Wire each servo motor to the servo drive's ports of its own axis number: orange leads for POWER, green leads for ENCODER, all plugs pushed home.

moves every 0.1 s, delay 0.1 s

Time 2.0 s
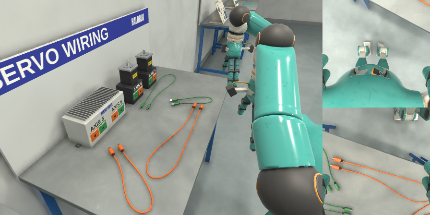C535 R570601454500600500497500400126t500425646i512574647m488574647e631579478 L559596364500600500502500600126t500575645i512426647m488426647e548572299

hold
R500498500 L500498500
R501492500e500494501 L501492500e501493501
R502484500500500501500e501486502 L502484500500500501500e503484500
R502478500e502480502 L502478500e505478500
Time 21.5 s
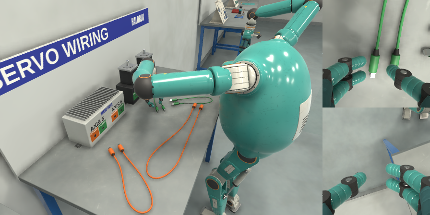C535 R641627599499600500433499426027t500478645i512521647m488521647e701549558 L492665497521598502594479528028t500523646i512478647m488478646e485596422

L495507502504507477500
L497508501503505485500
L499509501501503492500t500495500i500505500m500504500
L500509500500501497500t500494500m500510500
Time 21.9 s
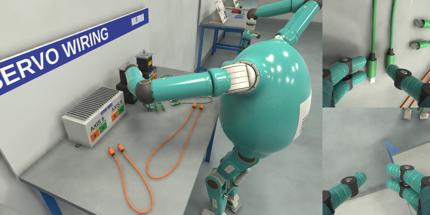C535 R641627600499600500433499426027t500478645i512521647m488521647e701549558 L491668498549587504585451518028t500523646i512478647m488478646e486604426

L500508500i500506500m500505500
L500505500t500494500i500506500m500505500
L500503500t500497500i500503500m500501500
Lt500495498i500504499m500505499
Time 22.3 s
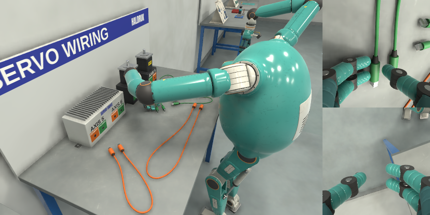C535 R641627599499600500433499426027t500478645i512521647m488521647e701549558 L491670498550586504585450518014t500516646i512485647m488485647e486606427

L500501500t500498500i500502500m500503500
L500501500t500496499i500504499m500503499
L500501500500500501500t500493497i500506498m500504498
L502500500498500507500t500501500i500501500m500500501
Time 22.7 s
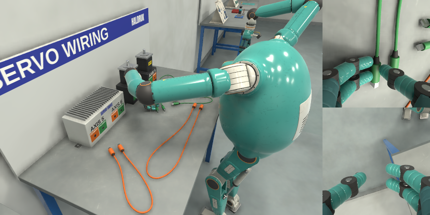C535 R641627599499600500433499426027t500478645i512521647m488521647e701549558 L491671498550586504585450518007t500512645i512488646m488488646e486606427

L504499501497500514500i500499501m500499501
L505498501496501518500t500504502
L506499501496501519500
L506499502496500518500i500499500
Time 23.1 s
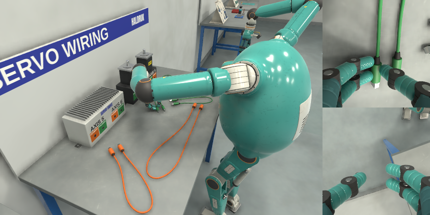C535 R641627599499600500433499426027t500478645i512521647m488521647e701549558 L492671498531595499594470519008t500513645i512489647m488488647e486602426

L506500501496500518500
L506500501496501518500
L505501501496501517500t500502500i500497500m500498500e499492511
L503504500498500510500m500497500
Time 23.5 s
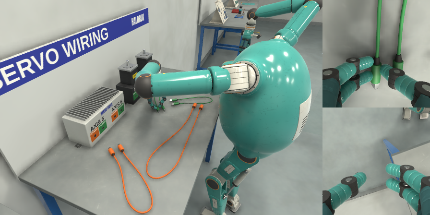C535 R641627599499600500433499426027t500478645i512521647m488521647e701549558 L494671499503600494598498518009t500514645i512488647m488488647e485599428

L500507500
L500508499
L500507500
hold
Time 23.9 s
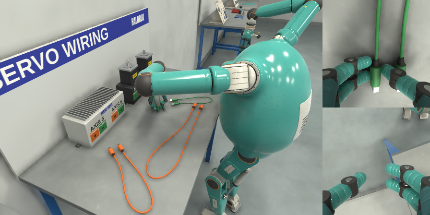C535 R641627599499600500433499426027t500478645i512521647m488521647e701549558 L494672499497600494598504519013t500515645i512485647m488484647e485598430

L499506499499500500500i500504500
Li500505500
Lt500501501
L499505499i500505500
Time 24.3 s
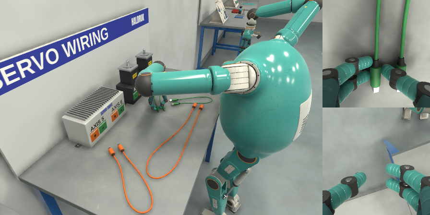C535 R641627599499600500433499426027t500478645i512521647m488521647e701549558 L494672499497600493598504519012t500515645i512487647m488484647e485598430

Lt500497499i500503499m500504499
L500504499t500488495i500509496m500510496
Lt500480490i500514493m500516493
Lt500479490i500515493m500516493
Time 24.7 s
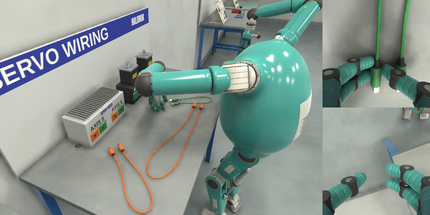C535 R641627599499600500433499426027t500478645i512521647m488521647e701549558 L494673499497600493598504519009t500514644i512490646m488486646e485598430

L500502500
L500499500t500481491
L500496499
L500488500
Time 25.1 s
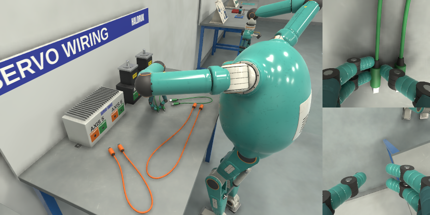C535 R641627599499600500433499426027t500478645i512521647m488521647e701549558 L494672499497600493598504519008t500513644i512490646m488487646e485598430

L500480500
L500476500
L500477500
L500486500
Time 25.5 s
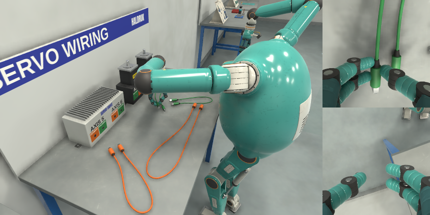C535 R641627599499600500433499426027t500478645i512521647m488521647e701549558 L494664499497600493598504519008t500513644i512490646m488487646e485595430

L500495500
hold
hold
hold
B501496500
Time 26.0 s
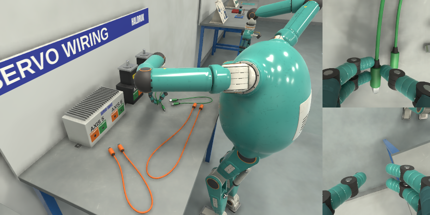C535 R641627599499600500433499426027t500478645i512521647m488521647e701549558 L494661499497600493598504519008t500513644i512490646m488487646e485593429

B503490500
B506482500
B508476501
B510471501
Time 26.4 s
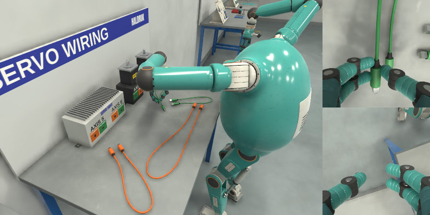C535 R643627604499600500433500426027t500478645i512521647m488521647e702549562 L496661503497600493598504519008t500513644i512490646m488487646e487593433

B511468501
B511468500
B510469500
B509472500
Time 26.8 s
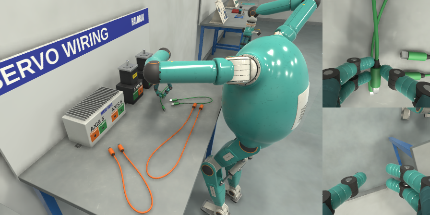C535 R649627618499600500433499426027t500478645i512521647m488521647e708549575 L502661517497600493598504519008t500513644i512490646m488487646e493593446

B508476501
B506482501
B503489500
B501496500
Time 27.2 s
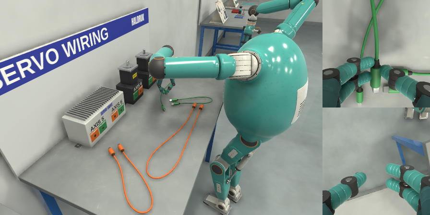C535 R653627628499600500433499425027t500478645i512521647m488521647e712549586 L506661526497600493598504519008t500513644i512490646m488487646e497593456

hold
hold
hold
hold
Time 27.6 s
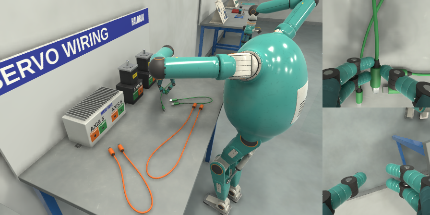C535 R653627627499600500433500425027t500478645i512521647m488521647e713549587 L506661526497600493598504519008t500513644i512490646m488487646e498593457

hold
hold
L500499500
L500494501500503500500
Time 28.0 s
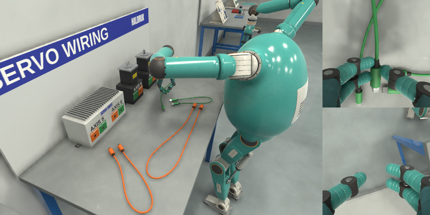C535 R653627628499600500433499425027t500478645i512521647m488521647e713549587 L507661526497600493598504519008t500513644i512490646m488487646e498593457

L501487502500506500500
L501478504500512501500
L501472506500518501500
L502474508500524503500
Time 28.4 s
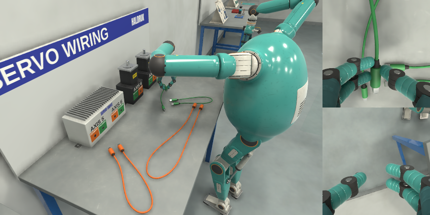C535 R653627628499600500433499425027t500478645i512521647m488521647e713549587 L507654528496600493600505505008t500513644i512490646m488487646e498591458

L503480511501529505500
L504489512502533507500
L504496513504535508500
L504500514505536508500e500498497
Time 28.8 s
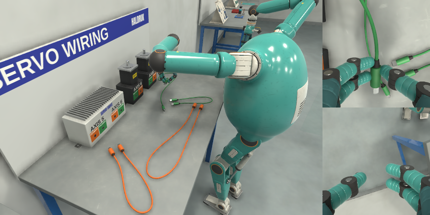C535 R653627628499600500433499425027t500478645i512521647m488521647e713549587 L508647533486599500591513461008t500513644i512490646m488487646e498587460

L503502514506537508500e500498493
L502502514508537507500
L502502513509536505500
L502501512511535505500
